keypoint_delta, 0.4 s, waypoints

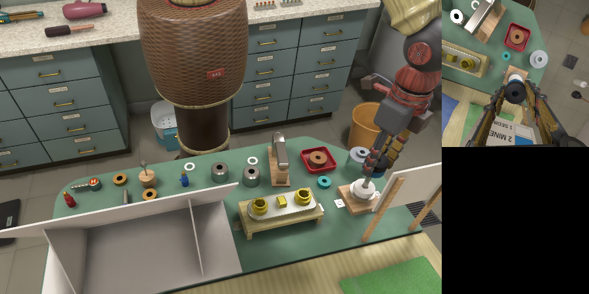R 324 538 460, 0 100 0, 81 0 59, 44. Base. Camera 682, -2 72 69, 100 3 0

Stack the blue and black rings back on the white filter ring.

R500537500504500502497500497 B501500499
